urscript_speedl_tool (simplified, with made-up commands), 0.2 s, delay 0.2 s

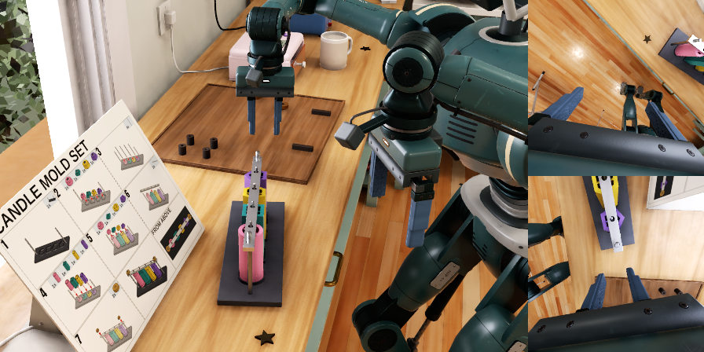R 2 616 1214, -1 100 -6, -100 -1 1, 37. L 175 502 747, 0 100 0, -25 0 97, 110. Base. Camera 786, 0 51 86, 100 0 0

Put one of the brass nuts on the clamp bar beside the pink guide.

right: speedl(in_tool([-0.286, -0.032, 0.030, -0.01, 0.06, -0.07]), a=5)
right: rq_move(160)
left: speedl(in_tool([0.000, 0.000, 0.000, 0.00, 0.00, 0.00]), a=5)
left: rq_move(0)
set_base([0.000, 0.000, 0.00])
